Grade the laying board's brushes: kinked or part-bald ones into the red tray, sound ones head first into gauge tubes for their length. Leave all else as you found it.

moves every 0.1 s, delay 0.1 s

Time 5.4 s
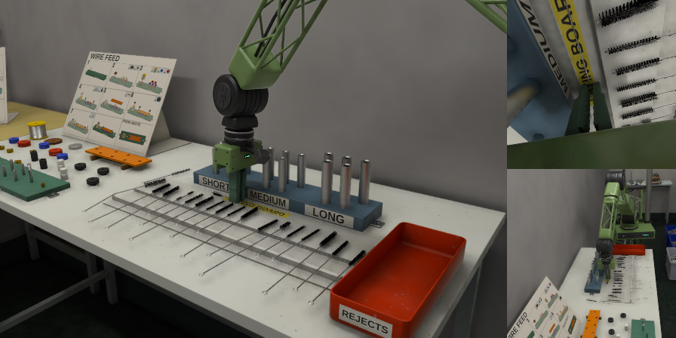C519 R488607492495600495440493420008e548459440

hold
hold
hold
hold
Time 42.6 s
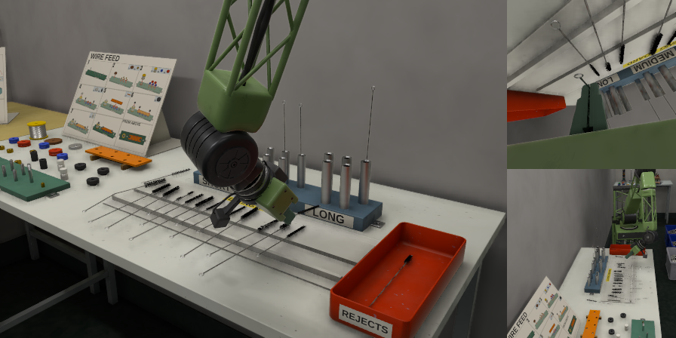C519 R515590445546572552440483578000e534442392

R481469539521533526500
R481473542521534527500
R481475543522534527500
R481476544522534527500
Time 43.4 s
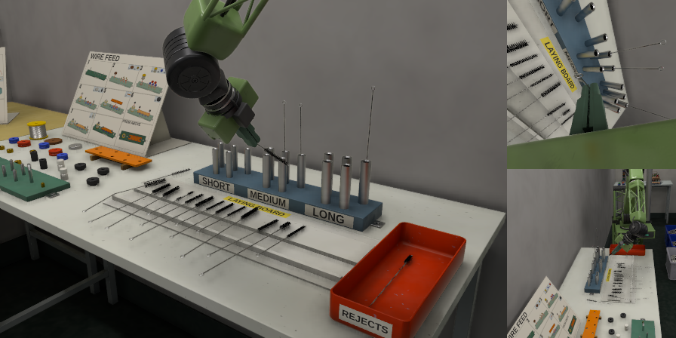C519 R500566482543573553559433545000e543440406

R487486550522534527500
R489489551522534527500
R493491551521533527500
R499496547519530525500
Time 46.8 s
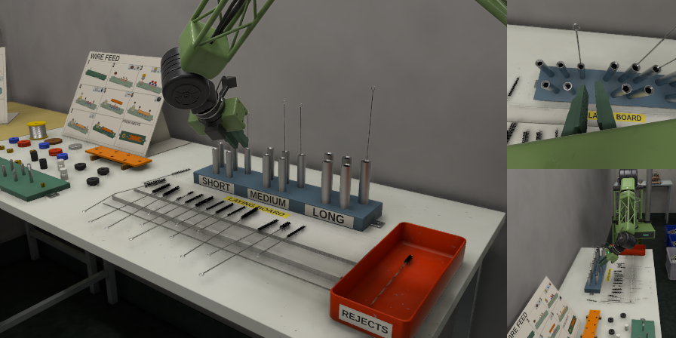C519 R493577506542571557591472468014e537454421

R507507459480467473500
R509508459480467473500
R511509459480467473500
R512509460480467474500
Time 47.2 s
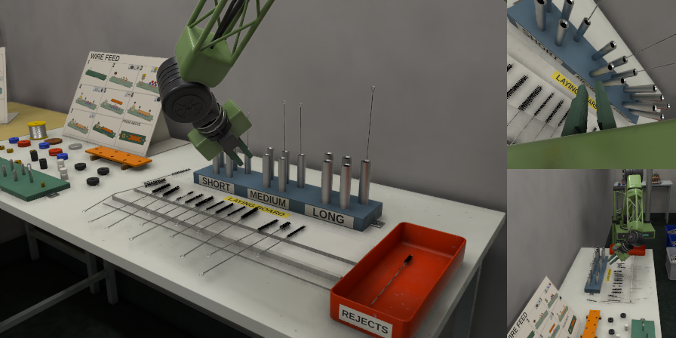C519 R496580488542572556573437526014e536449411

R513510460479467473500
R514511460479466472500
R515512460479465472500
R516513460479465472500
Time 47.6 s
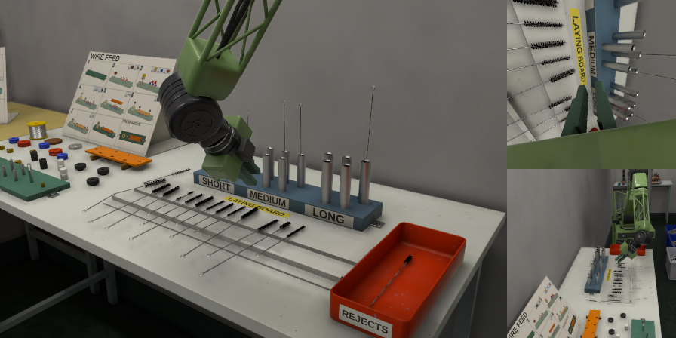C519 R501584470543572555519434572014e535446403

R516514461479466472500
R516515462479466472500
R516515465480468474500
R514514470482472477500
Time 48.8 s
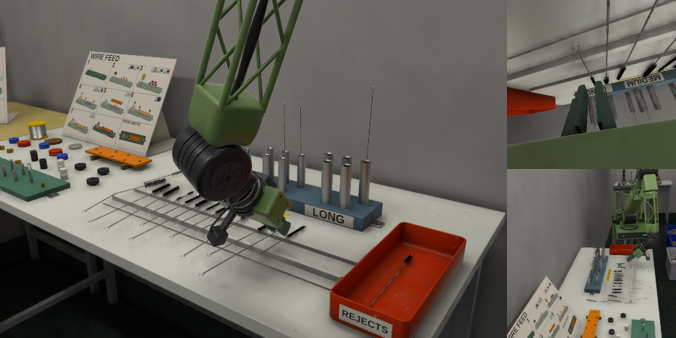C519 R512597442545572554423500564014e528446391

R500516501
R500512500
R500505500500500500486
hold
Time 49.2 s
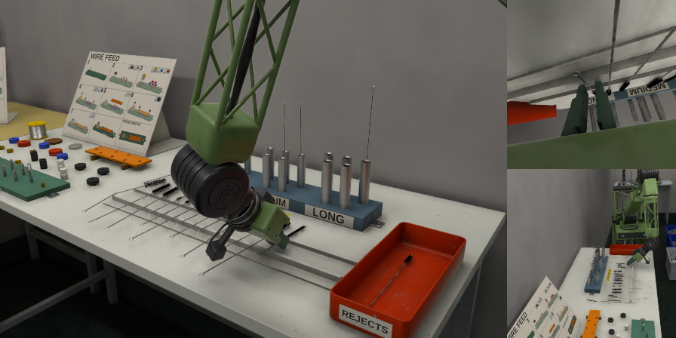C519 R512603443545572553424500565014e525451392

hold
hold
hold
hold
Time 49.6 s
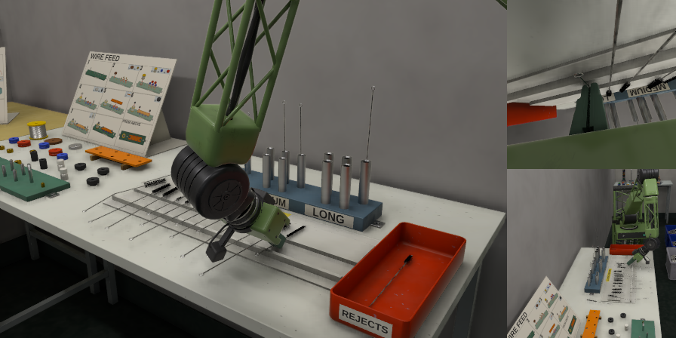C519 R512603443545572553424500565001e524451392

hold
R500495501
R498488504501502501500
R494479511504506505500
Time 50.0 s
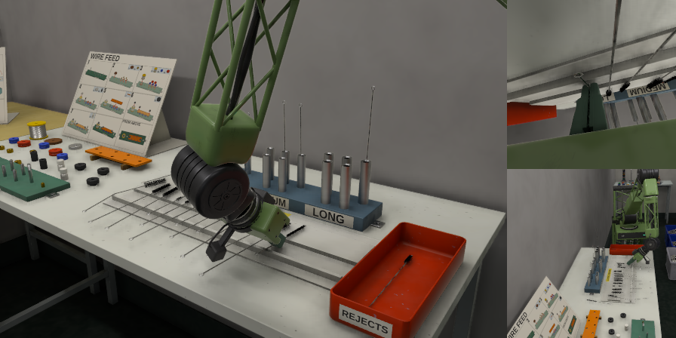C519 R512603443545572553424500565000e525451392

R489473520507512509500
R485469529512520516500
R482469536517527521500
R481470540520531525500
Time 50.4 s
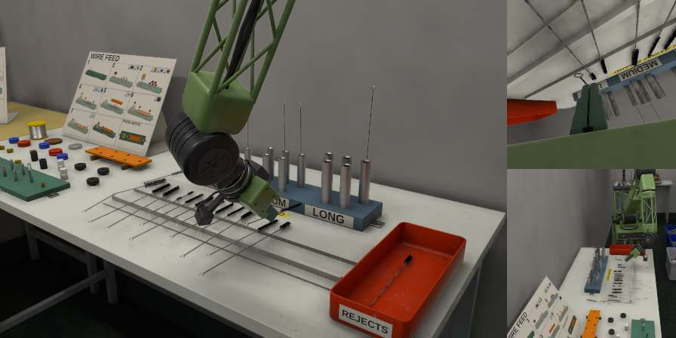C519 R508592451545572552439483577000e531445395

R480472541521533527500
R480474542521534527500
R480475543521535527500
R481477545522535528500
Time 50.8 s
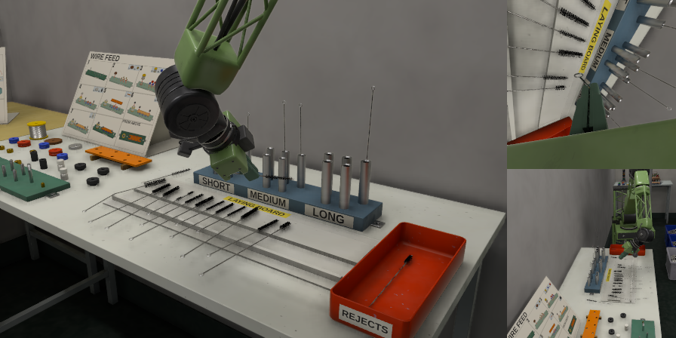C519 R499579469544573553495443582000e537444401

R482478545522534528500
R483479546522534527500
R483479547521535527500
R484481548521535528500
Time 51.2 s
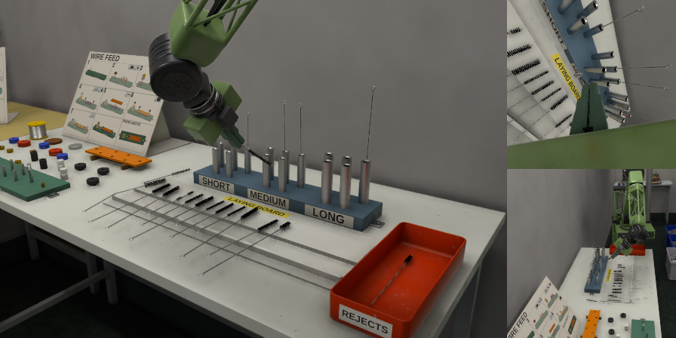C519 R492569489543573554558432545000e538446410

R487482549522534528500
R490485550522534527500
R493487550521534527500
R498493547520531524500
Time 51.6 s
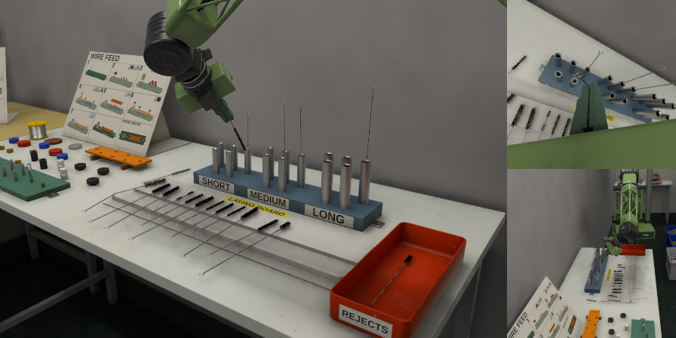C519 R487561511542572555590459485000e539452420

R503497540517526521500
R505501527512518515500
R506502516507511509500
R503501507504505504500
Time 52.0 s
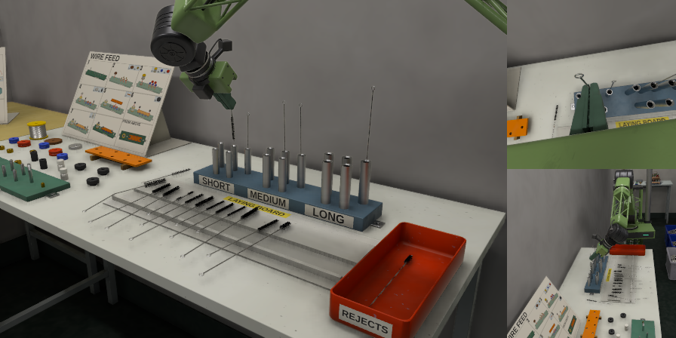C519 R488559528542571556583495444000e540458429

hold
R500500499
hold
hold
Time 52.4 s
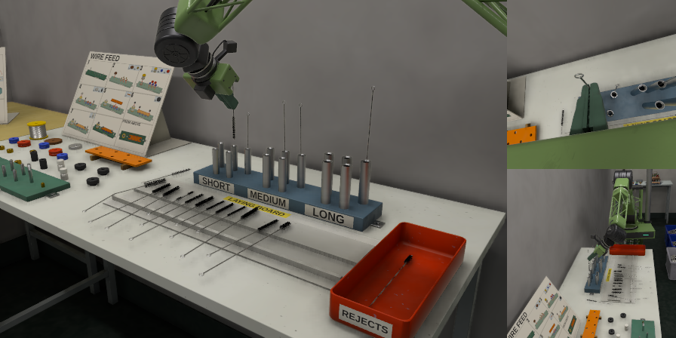C519 R488559529542571557580500440000e540458430

hold
R500503500
R500506500
R500512500
R500516500
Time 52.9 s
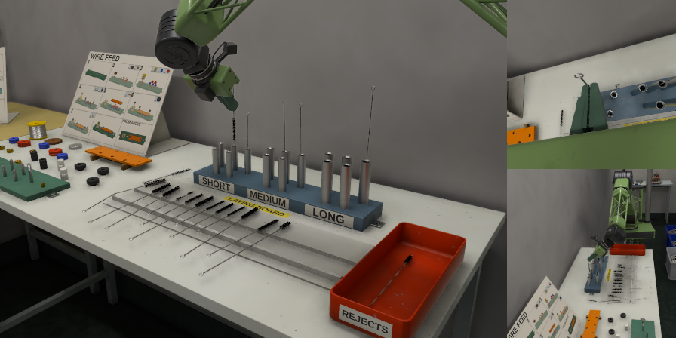C519 R489561529542571557580500440000e540459430

R500521500
R500523500
R500523500
R500522500
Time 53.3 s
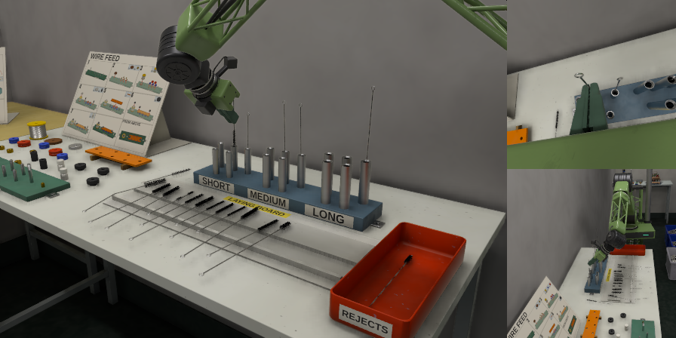C519 R489569529542571557580500440000e537463432

R500519500
R500515500500500500510
R500508500500501501508
R500503500
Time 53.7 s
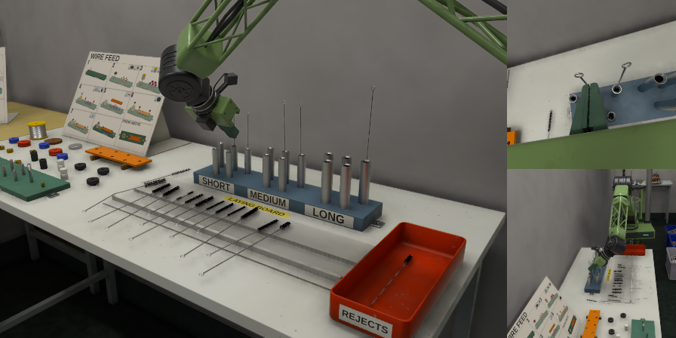C519 R489577529542570557580500440000e535467434

R500500500500500500500
hold
hold
R500500500
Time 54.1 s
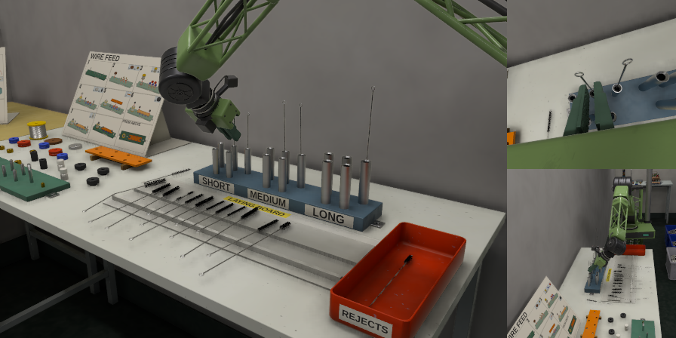C519 R489578529542571557580500440014e535467434

hold
hold
R497499496
R495497490499499499500
R493495479496494495500
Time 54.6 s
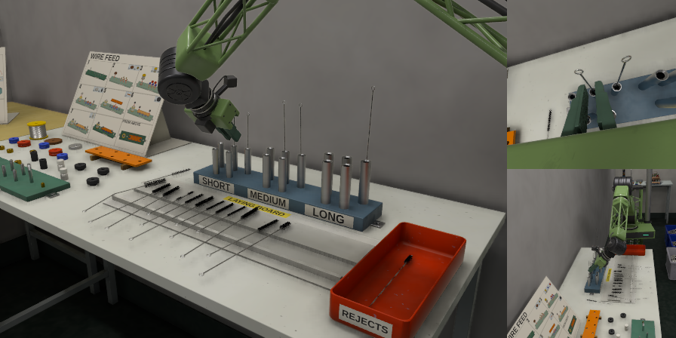C519 R488578528542571557580500440014e535467434

R492495470493488490500
R495498461488480484500
R499501456483473479500
R503502455481470475500
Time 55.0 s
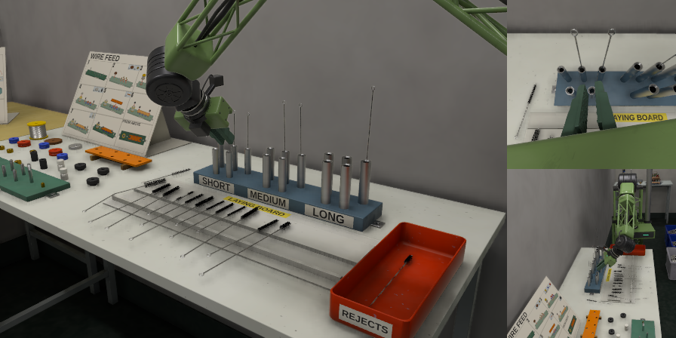C519 R485577514542571556590477462014e533463426

R505505455480468474500
R508508457479468473500
R510506457480467473500
R511509457479467473500
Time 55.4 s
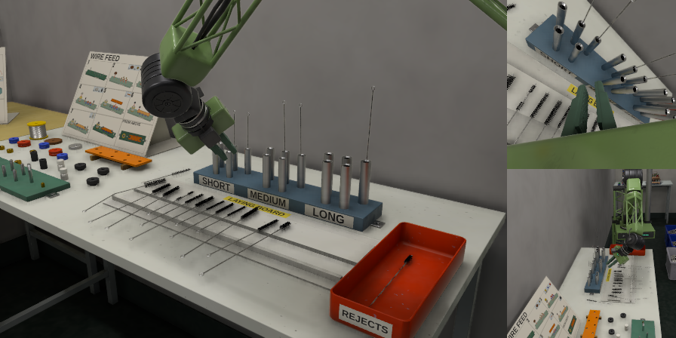C519 R487579495543572555578440518014e532456416

R513510456479466472500
R514510457478466472500
R514511456478466472500
R515512458479466472500
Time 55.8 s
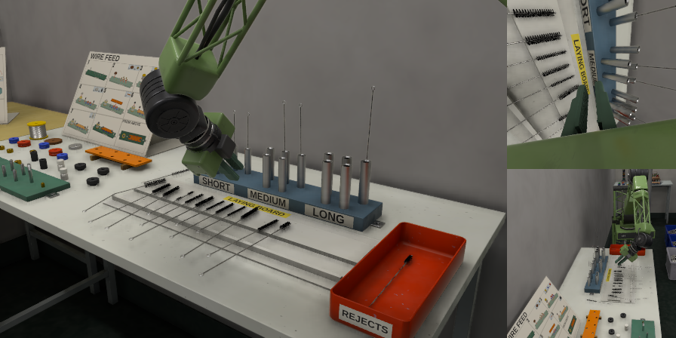C519 R492583475544572554526432569014e531451406

R516512458479466472500
R517513459478466471500
R517515459478466472500
R515516463480469474500
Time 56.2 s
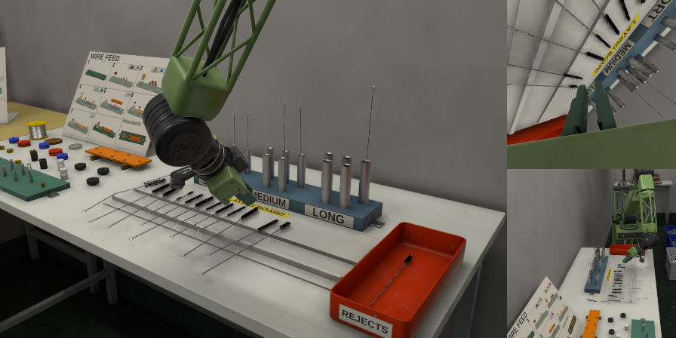C519 R499589457545571554460461583014e529448397

R514514469483473477500
R510512478487480483500
R506509488492488490500
R502506495496494495500
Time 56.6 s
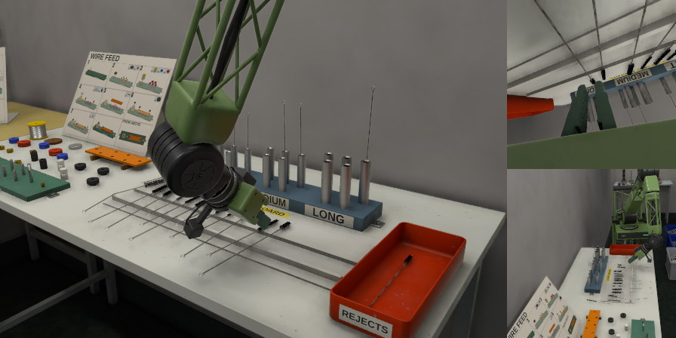C519 R504594445546570555426496567014e526449390

hold
hold
hold
R500506501500502500500
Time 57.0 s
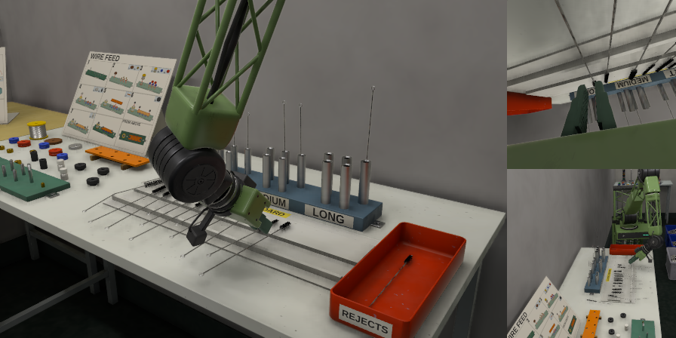C519 R504596444546570555424500564014e525449390

R499512501500504500500
R499516501500504500500
R500516501500503500500
R500511501
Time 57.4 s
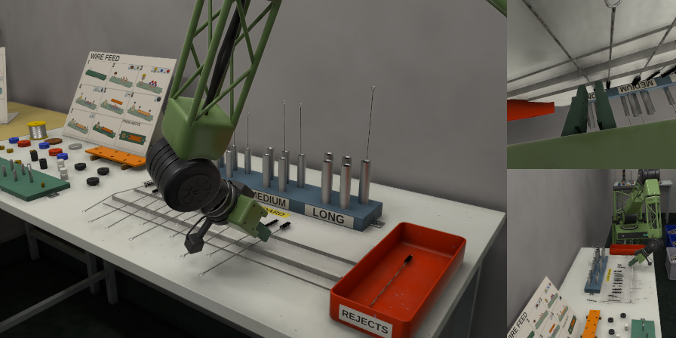C519 R504601444549570553427500568014e523453392

R500505500500500500486
hold
R500501500
hold
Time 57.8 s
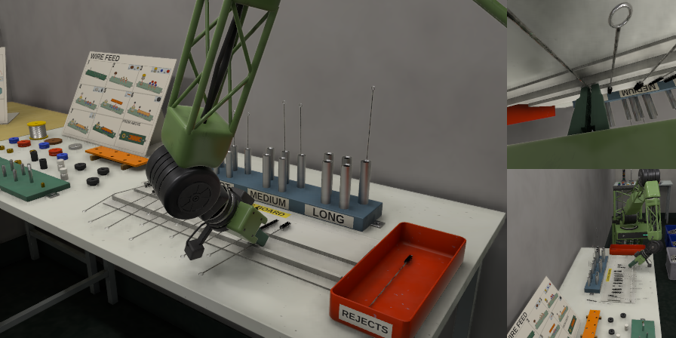C519 R504603444549570552427500568001e521455392

hold
hold
R500499500
R502494499
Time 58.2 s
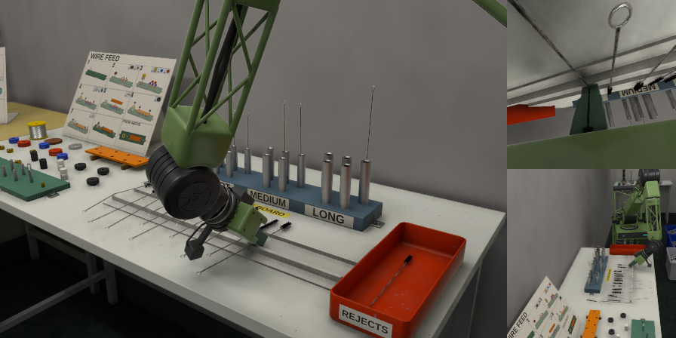C519 R504603444549570552427500568000e521455393

R506487498
R518480493499500501500
R531476487499499501500
R544477482498498502500
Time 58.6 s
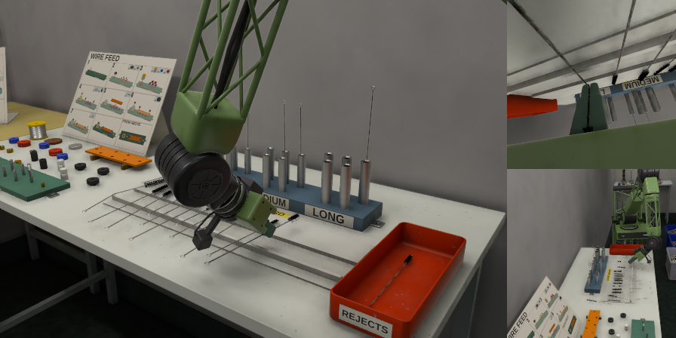C519 R510597442548570552427500568000e525450391

R552482479497498502500
R556486478496498502500
R557490476496498502500
R558493476496498503500
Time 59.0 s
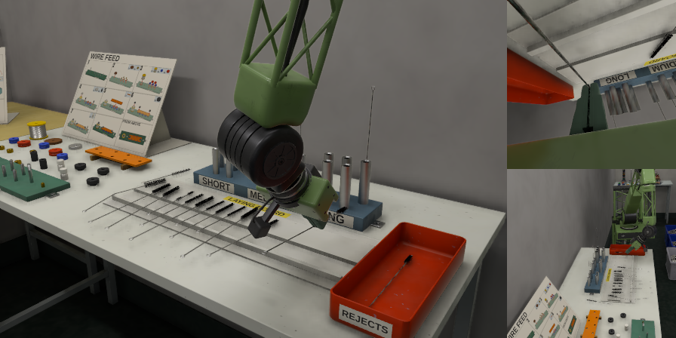C519 R532589432543574551424500565000e539435386

R557496476496498503500
R552499479496498502500
R544502482497498501500
R531505488497499501500
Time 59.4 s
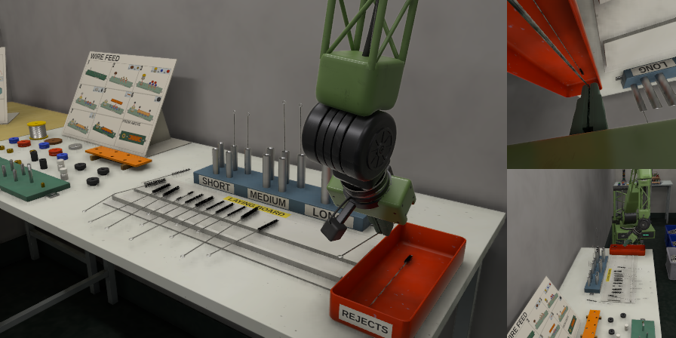C519 R555588422538579549421500562000e551425383

R517506493
R507504497
R502501499500500500500
R501500500
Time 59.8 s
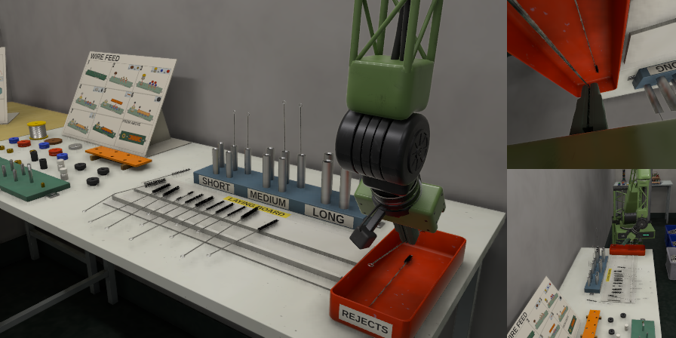C519 R562590419537580547421500561000e552424383

hold
R499501500
R499505501500499500500
R499510502
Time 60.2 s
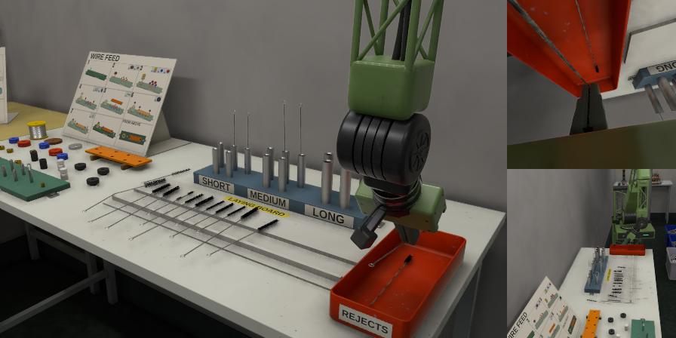C519 R562590419537580548421500561000e552425383

R499517502500499500500
R499521501
R499520500
R499516500
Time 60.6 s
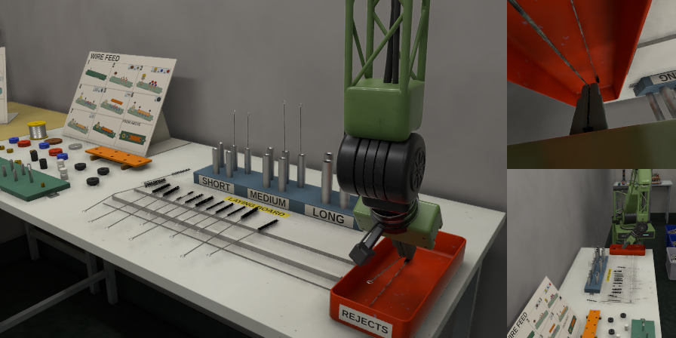C519 R562598420536580548420500560000e545431387

R499511500
R499507500500500500510
R500503500500500500508
hold
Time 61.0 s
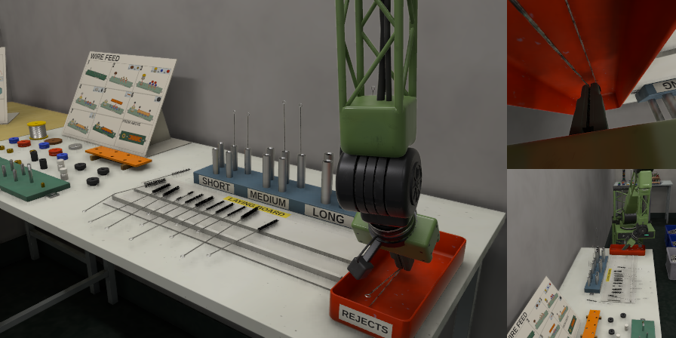C519 R561602420536580548420500560007e540436389

hold
R500500500
hold
hold
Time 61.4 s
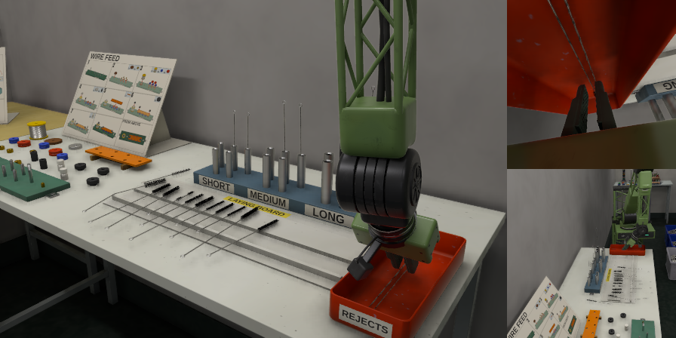C519 R561602420536580548420500560014e539436389

hold
R500494500
R498486501
R489476505
R477470510501500499500
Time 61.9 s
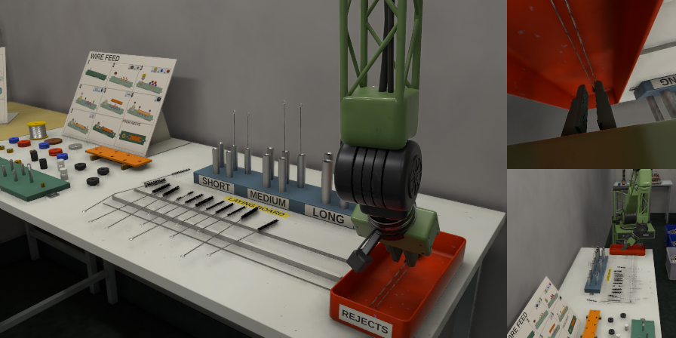C519 R560598420536580548420500560014e542433388

R463471516502501499500
R451477520502502498500
R446485523503502498500
R444492524503502498500
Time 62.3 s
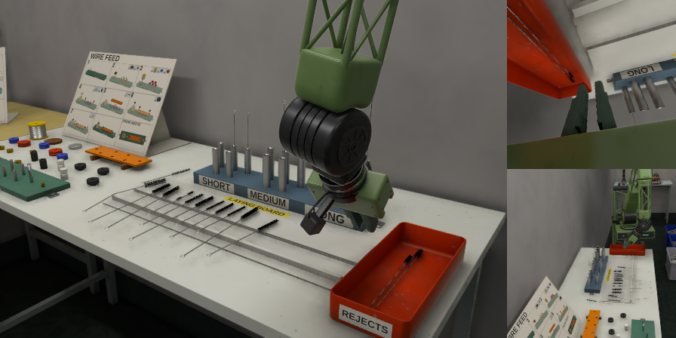C519 R543586428539578549421500562014e550426384

R444498525503502498500
R444502525503502498500
R444507524503501498500
R446512523504501498500
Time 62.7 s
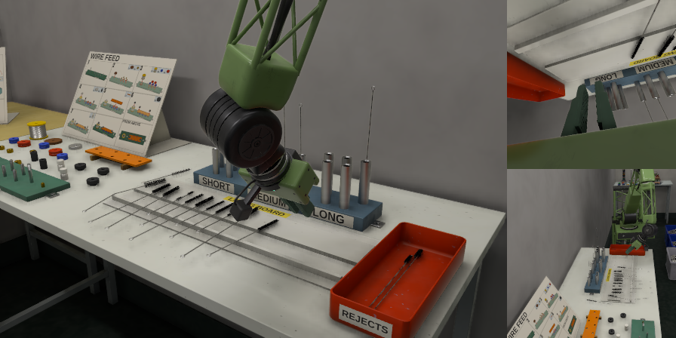C519 R519586439544575550424501565014e541434387

R453517521504501499500
R462520517503501499500
R477518511502501499500
R489515505
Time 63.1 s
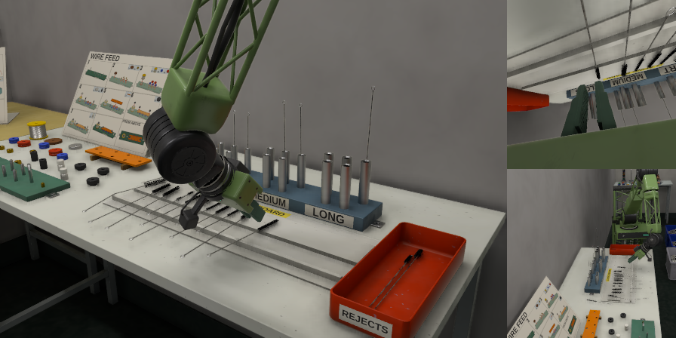C519 R500593448547571552425501566014e528448391

R497508502
hold
R500501500
hold
R500501500
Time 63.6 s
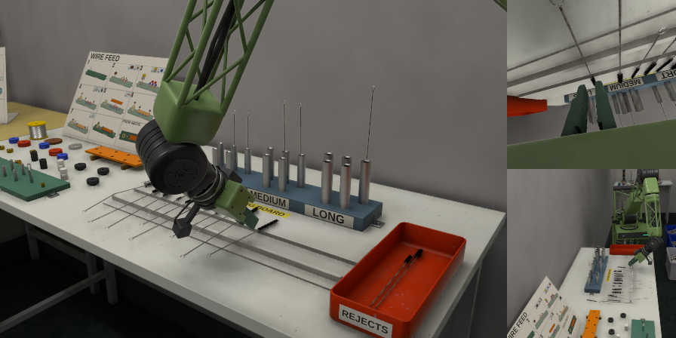C519 R498596448547571553425500566014e524452393

R500506501500502500500
R500512502500504500500
R499516502
R499515501500501500500
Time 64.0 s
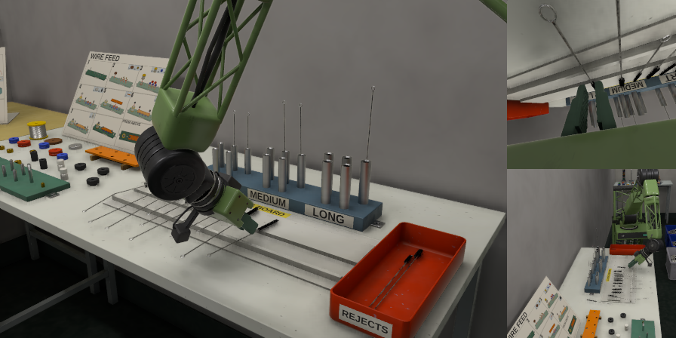C519 R498599449549571551428500569014e523454394

R500511500500501500500
R500506500500501500486
hold
hold
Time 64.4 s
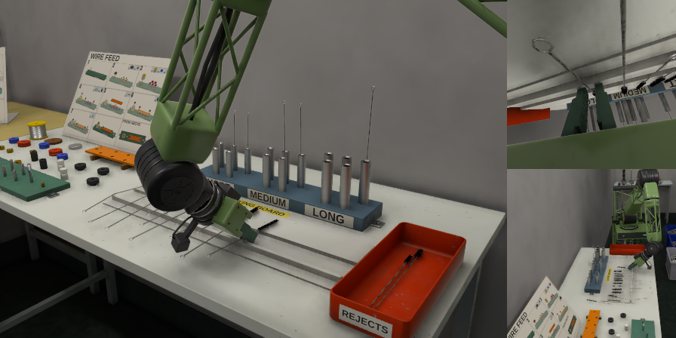C519 R498603449549571550428500570011e520458395

hold
hold
hold
hold
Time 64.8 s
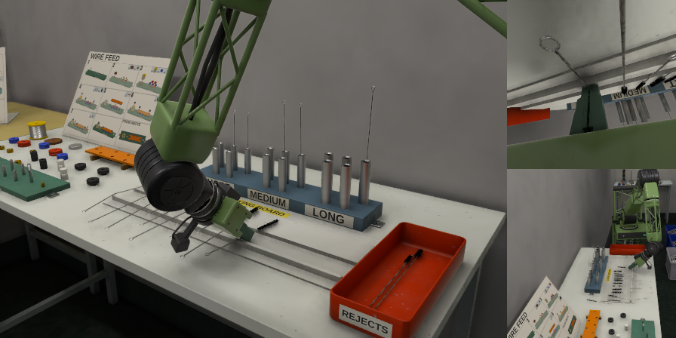C519 R498603449549571550428500570000e520458395

R500496501
R500490502501501501500
R500480506504506505500
R500473512508511509500
R500469519512519515500
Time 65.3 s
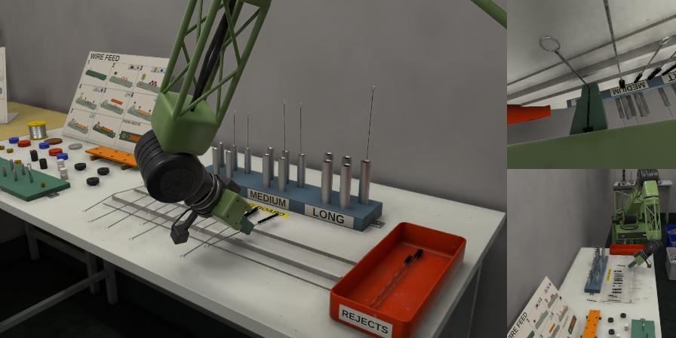C519 R498599450549571550431496572000e523455395

R499467524516527520500
R501467528520531524500
R501468530522533526500
R501470531522534526500
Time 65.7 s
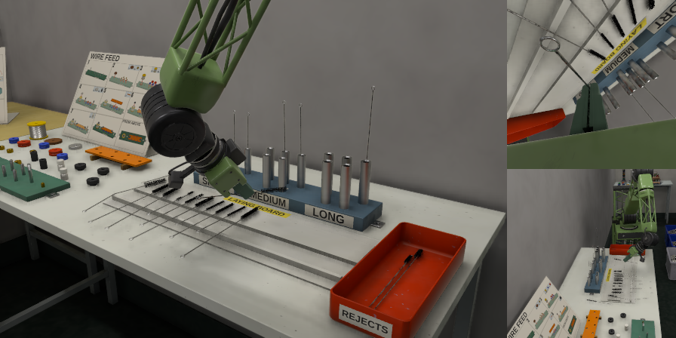C519 R498585460547573550468462587000e532447398

R501472532521534526500
R501473533521533526500
R502474533522533526500
R503476534521533525500
